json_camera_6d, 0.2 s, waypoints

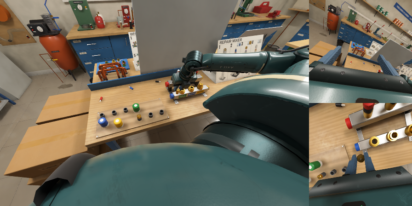R 135 -82 591, -8 37 93, 98 -16 15, 22. L -375 -85 84, -16 -58 80, 94 -33 -5, 110. Base. Head -35 50. Camera 519, 0 -65 -76
{"right": {"position": [0.135, -0.082, 0.591], "rotation": [-0.207, -0.914, 0.349, 0.975, -0.164, 0.150], "gripper": 0.022}, "left": {"position": [-0.375, -0.085, 0.084], "rotation": [-0.296, -0.744, -0.599, 0.941, -0.334, -0.050], "gripper": 0.110}, "base": [0.000, 0.000, 0.000], "head": [-0.614, 0.864]}

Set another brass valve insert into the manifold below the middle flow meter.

{"right": {"position": [0.178, -0.110, 0.604], "rotation": [-0.102, -0.929, 0.356, 0.994, -0.083, 0.069], "gripper": 0.000}, "left": {"position": [-0.375, -0.084, 0.084], "rotation": [-0.296, -0.744, -0.599, 0.941, -0.335, -0.049], "gripper": 0.110}, "base": [0.000, 0.000, 0.000], "head": [-0.611, 0.863]}
